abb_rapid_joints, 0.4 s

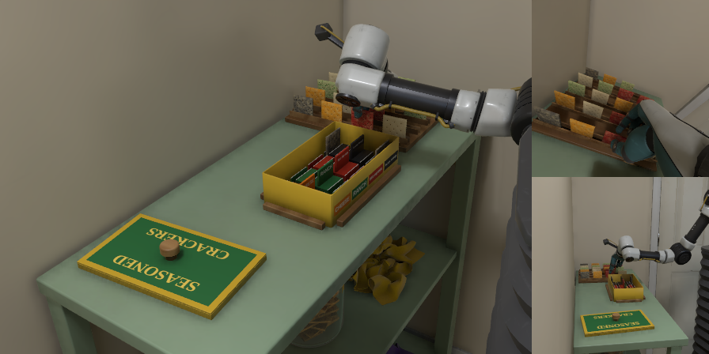R joints 13 23 85 -22 -94 110, 433 -516 64, 28 -17 -94, -37 -93 6, 4, tips 15 33 125, 16 61 126, 6 43 74, -10 40 66, -21 39 59. Torso joints 428. Base. Camera 186 629 589, 33 -80 -50, -93 -35 -5
MoveAbsJ [13.0,23.2,85.0,-21.6,-94.2,110.4], vmax, fine, tool0;
g_MoveTo 4.4;
Set_thumb [15.4,32.7,124.6];
Set_index [15.7,61.1,125.5];
Set_middle [5.8,43.1,74.0];
Set_ring [-9.9,40.1,65.9];
Set_little [-21.1,38.9,59.2];
Set_torso [427.7];
Set_base [0.0,0.0,0.0];

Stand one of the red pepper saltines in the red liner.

MoveAbsJ [12.9,23.3,85.3,-21.5,-94.3,110.3], vmax, fine, tool0;
g_MoveTo 0.0;
Set_thumb [14.4,37.7,124.6];
Set_index [15.8,56.1,125.6];
Set_middle [5.7,43.1,74.1];
Set_ring [-10.0,40.0,65.9];
Set_little [-20.8,38.9,59.2];
Set_base [0.1,0.1,0.0];
